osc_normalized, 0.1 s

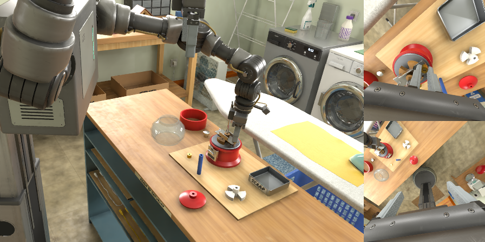R 379 -77 580, 0 0 -100, 0 -100 0, 110. L 630 230 133, -5 2 -100, -32 -95 0, 16. Base. Camera 283 -896 828, 11 87 -49, 99 -7 8

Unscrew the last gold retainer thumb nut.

[0.000, 0.000, 0.000, 0.000, 0.000, 0.000, -1.00, 0.000, 0.000, 0.000, 0.000, 0.000, 0.000, 0.82, 0.000, 0.000, 0.000]
